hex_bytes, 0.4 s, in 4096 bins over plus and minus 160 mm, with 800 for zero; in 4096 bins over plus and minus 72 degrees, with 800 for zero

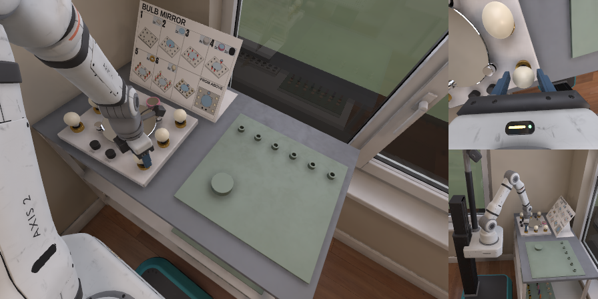R -198 594 366, 0 100 1, 70 1 -71, 57. Base. Camera 671, 7 82 56, 100 -8 0

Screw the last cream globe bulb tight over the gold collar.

8038038067F97FC482D7B800800800
